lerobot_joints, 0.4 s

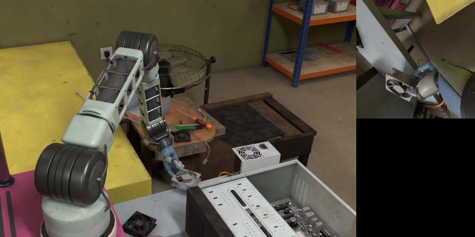R joints -51 67 1 94 -46 69 -17, 680 228 488, 26 -96 5, -1 -5 -100, 19, tips 14 25 104, 20 57 105, 6 56 105, -9 36 47, -18 35 43. Camera 160 -904 1453, 35 79 -51, 92 -40 2
{"j1.pos": -50.7, "j2.pos": 67.0, "j3.pos": 1.5, "j4.pos": 93.9, "j5.pos": -46.0, "j6.pos": 69.2, "j7.pos": -17.1, "grip.pos": 23, "thumb_x.pos": 13.8, "thumb_y.pos": 25.1, "thumb_z.pos": 103.9, "index_x.pos": 20.1, "index_y.pos": 56.5, "index_z.pos": 105.3, "middle_x.pos": 5.7, "middle_y.pos": 56.4, "middle_z.pos": 105.3, "ring_x.pos": -8.8, "ring_y.pos": 35.6, "ring_z.pos": 47.0, "little_x.pos": -18.5, "little_y.pos": 35.4, "little_z.pos": 42.7}

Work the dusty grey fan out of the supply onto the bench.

{"j1.pos": -50.7, "j2.pos": 67.2, "j3.pos": 1.5, "j4.pos": 94.1, "j5.pos": -46.0, "j6.pos": 68.8, "j7.pos": -16.8, "grip.pos": 5, "thumb_x.pos": 15.7, "thumb_y.pos": 49.5, "thumb_z.pos": 94.5, "index_x.pos": 18.1, "index_y.pos": 41.9, "index_z.pos": 100.5, "middle_x.pos": 4.9, "middle_y.pos": 42.7, "middle_z.pos": 100.1, "ring_x.pos": -8.9, "ring_y.pos": 35.8, "ring_z.pos": 46.7, "little_x.pos": -18.2, "little_y.pos": 35.5, "little_z.pos": 42.8}
